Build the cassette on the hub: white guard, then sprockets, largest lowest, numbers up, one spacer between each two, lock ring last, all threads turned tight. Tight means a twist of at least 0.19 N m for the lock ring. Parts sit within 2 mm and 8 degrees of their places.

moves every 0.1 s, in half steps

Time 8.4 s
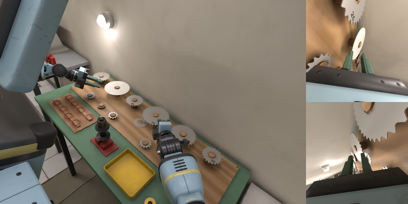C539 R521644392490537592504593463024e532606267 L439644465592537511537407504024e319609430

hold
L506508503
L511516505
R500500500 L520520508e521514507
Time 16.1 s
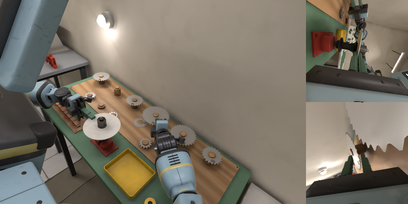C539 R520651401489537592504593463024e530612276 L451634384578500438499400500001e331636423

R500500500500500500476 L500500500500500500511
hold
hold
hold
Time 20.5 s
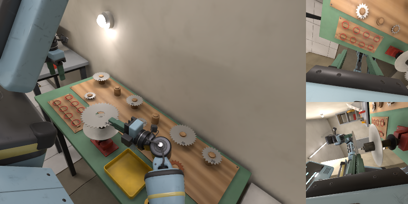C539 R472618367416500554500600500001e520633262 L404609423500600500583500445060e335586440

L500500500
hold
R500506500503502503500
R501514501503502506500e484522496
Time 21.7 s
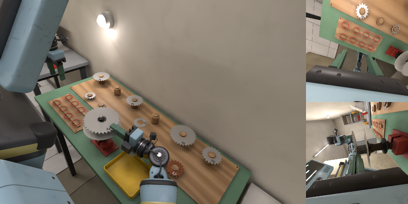C539 R472626368418492556494600505001e511645262 L404609423500600500583500445060e335586440

R496502501e489510506
R496502501499500499500e493506504
R497500503497500497500e500500506
R500500503497500494500e504498504
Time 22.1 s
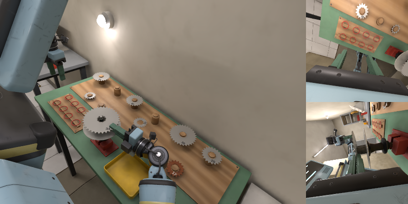C539 R472626368418494556495600504001e510647263 L404609423500600500583500445060e335586440

R499502501
R497504497499500499500
R500506497
R504504499
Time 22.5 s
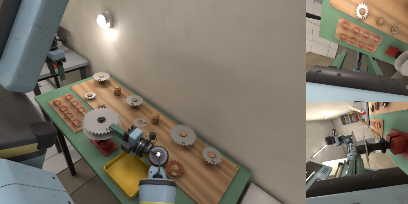C539 R472627368417495556497600503001e510647262 L404609424500600500583500445060e335586440

R504502501
R503500503
R500500503
R497500503
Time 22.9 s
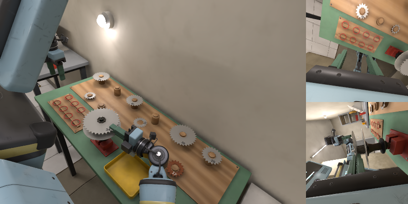C539 R472627368417496556497600503001e510647263 L404609423500600500583500445060e335586440

R497500500500502500500
R497500497499502499500
R500500497499500496500
R501502501499500496500
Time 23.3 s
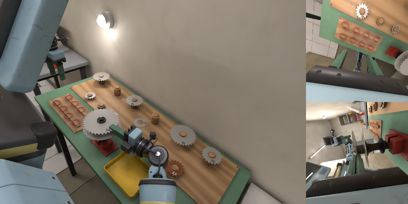C539 R472627368417498556499600502001e511646262 L404609423500600500583500445060e335586440

R501502501
hold
hold
R500504500 L504506499500494500492
R500508500 L510512496500488500500e504496501
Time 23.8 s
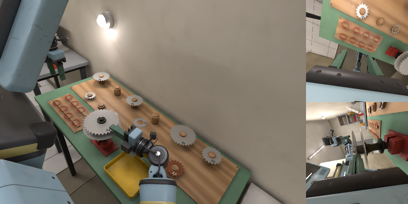C539 R472628368418499557500600502001e511646262 L404610423500600500584500446055e335586440

R500510500 L517520494500480500500e504490501
R500510500500500500511 L524526492500472500500e510494504
L528530491499466499500
L530532492499464499500
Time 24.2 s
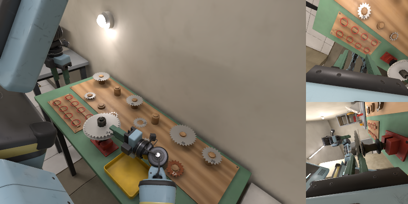C539 R472630368418499557500600502012e510646262 L409615422500600500593500464052e338585441

L530534492500464500500
L530534490500466500500
R504500499 L530534490500466500500
R507500496 L531532491499464499500
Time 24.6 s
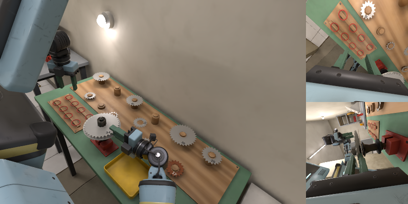C539 R472630368417499556500600502012e510646262 L415622420500600500599500490052e344588442

R514502491 L531532491499464499500
R521502487 L530532490500464500500
R528500483 L530534490500466500500
R535500481500502500500e498498484 L531534491500466500500
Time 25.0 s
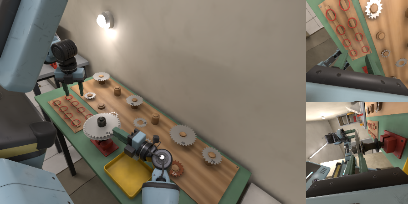C539 R476630365418499557500600502012e511645260 L422630418500600500598500517052e351591443

R552502483497508497500e497498480 L531532491500466500500
R566502489493516496500e502488474 L530532490500464500500
R581500497489524495500 L530532490500464497500
R593502504487530493500 L530534492500464497500
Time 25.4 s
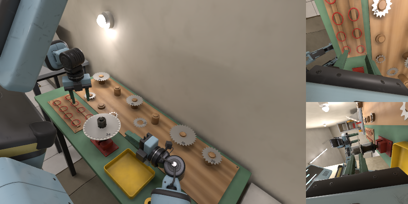C539 R490630363425504565502600496012e511643254 L429637415500600500590500543052e357594443

R599502507486534492500 L530534492500466500500
R601506505486536492512 L528536491500466500500e528512499
R605510501486534492500 L521546493500468500500
R607516498486534492500 L513552496499472499500
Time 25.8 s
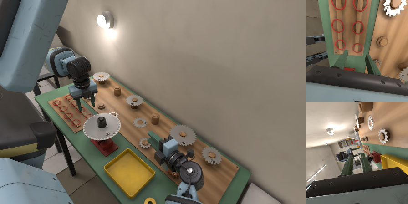C539 R512632363444516581506599484024e515636248 L434646414500600500576500565052e363597443

R610516498486536492500 L506544497499480499500
R612518497486536492500 L501532499500488500500
R610518495487534490500 L500516500
R606522497486534492500
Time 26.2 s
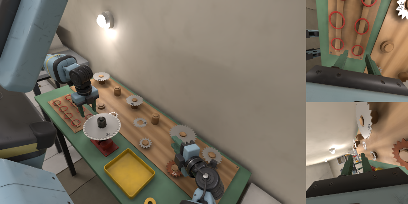C539 R537636362468528590507596472024e518630245 L435653413500600500569500573052e364601442

R585528504487532493500e511478500
R562538510490526493500
R534536514493518496500
R512528514494512497500
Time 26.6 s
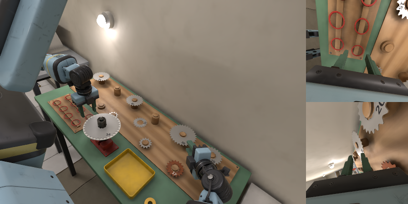C539 R551643363487536592504593464024e519628246 L435653413500600500569500572052e364601442

R503514508
hold
hold
L501510501
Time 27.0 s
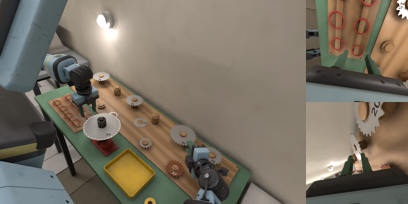C539 R551644364489538592504593463024e519628247 L435653413500600500569500572052e364601442

L500520503
L499526501
L500526500
L500522500
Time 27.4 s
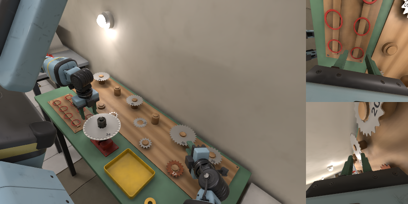C539 R551644364489538592504593463024e519628247 L435658414500600500569500572052e363604442

L500514500
hold
L500502500
L500500500500500500495
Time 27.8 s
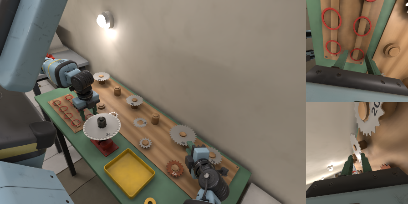C539 R551644364489538592504593463024e519628247 L435660414500600500569500572052e363604442

hold
hold
hold
L500500500500500500481
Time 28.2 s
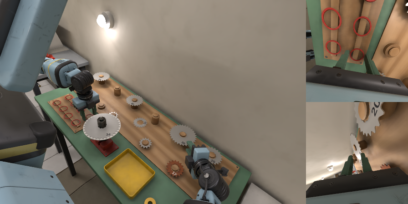C539 R551644364489538592504593463024e519628247 L435660414500600500569500572042e363605442

hold
hold
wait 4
L500492500
L501482499
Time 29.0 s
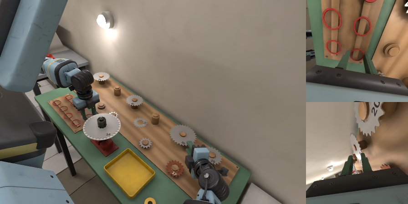C539 R551644364489538592504593463024e519628247 L435659414500600500569500572041e363604442

L506464491500504500500
L511446483500510500500e518470504
L521432473500518500500
L529424461500526500500
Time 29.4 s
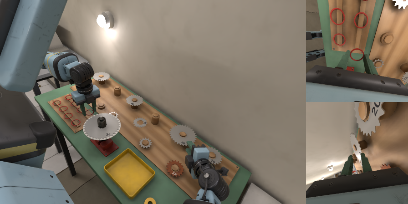C539 R551644364489538592505593463024e519628247 L438646409500600500576500565041e367599442

L532422456500530500500
L532422456500530500500
L532424456500530500500
L533424454500530500500e559440485
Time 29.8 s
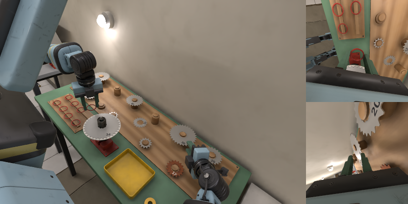C539 R551644364489538592504593463024e519628247 L445629399501600500589499545041e380591440

L534426453500530500500e553426482
L534432453500530500500e550426476
L537452450500530500500e552440472
L540476444500532500500e557464469
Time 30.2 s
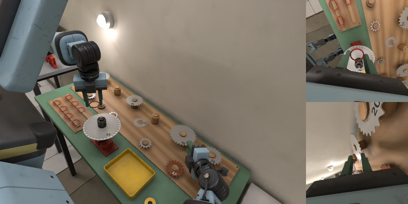C539 R551644364489538592505593463024e519628247 L453616388500600500597500524041e392576435

L541492443500532500500
L539502446500528500500
L532504458500522500500
L521504473500514500500
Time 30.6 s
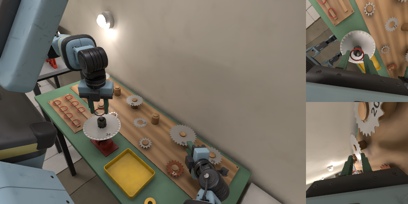C539 R551644364489538592504593463024e519628247 L461616377500600500600500504041e404574428

L508502489
L503500497500502497500
L500500500
hold
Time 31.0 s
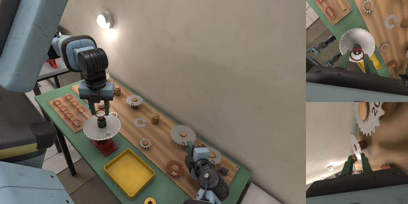C539 R551644364489538592505593463024e519628247 L461617376501600500600499503041e405574428

L500502500
L501512499503500503500
L500522497506500503500
L500526497509500503500
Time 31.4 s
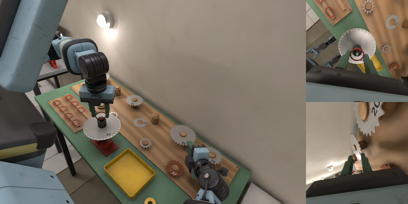C539 R551644364489538592504593463024e519628247 L461620376499600503600500503041e406575427

L500524497507500501500
L501520499504500501500
L501514499
L500508500
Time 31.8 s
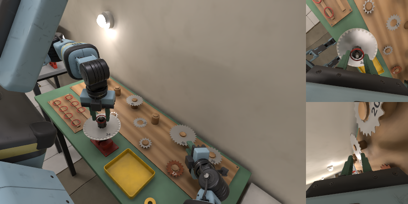C539 R551644364489538592504593463024e519628247 L462624376499600506600501503041e408576426

L500504503
L499502504499500499500
L499502504496500499500
L500502503494500500500
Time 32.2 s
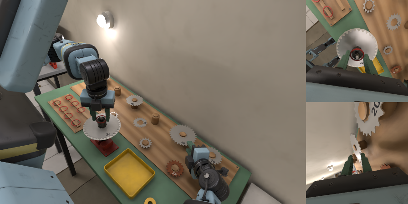C539 R551644364489538592504593463024e519628247 L462624376499600504600501503041e407577427

L500502503493500502500
L499504501494500500500
L500504500496500499500
L500504500497500500500
